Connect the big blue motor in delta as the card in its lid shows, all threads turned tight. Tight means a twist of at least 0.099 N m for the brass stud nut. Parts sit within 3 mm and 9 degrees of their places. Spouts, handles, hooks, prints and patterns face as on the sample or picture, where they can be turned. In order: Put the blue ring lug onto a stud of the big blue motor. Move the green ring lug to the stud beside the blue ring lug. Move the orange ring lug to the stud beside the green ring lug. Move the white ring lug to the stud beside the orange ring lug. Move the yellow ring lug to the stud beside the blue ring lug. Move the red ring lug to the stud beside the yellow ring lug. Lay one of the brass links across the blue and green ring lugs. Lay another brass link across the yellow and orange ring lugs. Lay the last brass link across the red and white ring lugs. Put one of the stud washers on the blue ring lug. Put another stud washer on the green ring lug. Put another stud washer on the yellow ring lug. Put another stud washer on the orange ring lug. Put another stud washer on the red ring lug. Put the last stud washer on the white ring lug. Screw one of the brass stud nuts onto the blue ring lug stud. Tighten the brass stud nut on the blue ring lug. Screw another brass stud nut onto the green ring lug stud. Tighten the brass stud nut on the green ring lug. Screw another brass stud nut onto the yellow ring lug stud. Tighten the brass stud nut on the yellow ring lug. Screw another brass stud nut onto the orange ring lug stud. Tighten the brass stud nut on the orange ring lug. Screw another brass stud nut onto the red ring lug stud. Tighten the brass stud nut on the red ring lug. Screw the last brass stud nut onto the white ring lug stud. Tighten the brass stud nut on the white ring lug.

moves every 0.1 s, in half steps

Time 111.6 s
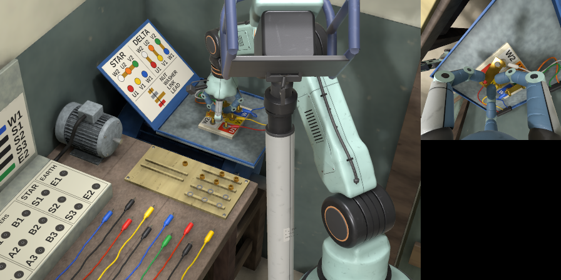C543 R517823625500600499518501598018t500480633i513509631m487509631e554719558

R519524521501536501500
R507524510501536501500
R501518501501530501500
R500510500501522501500
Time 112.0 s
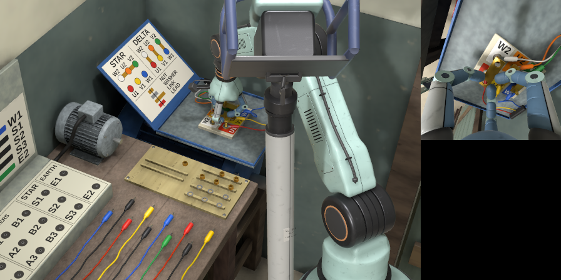C543 R519828627499600500542500591018t500480633i513509631m487509631e555721561

R500504500500512500500
hold
hold
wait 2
R501506501
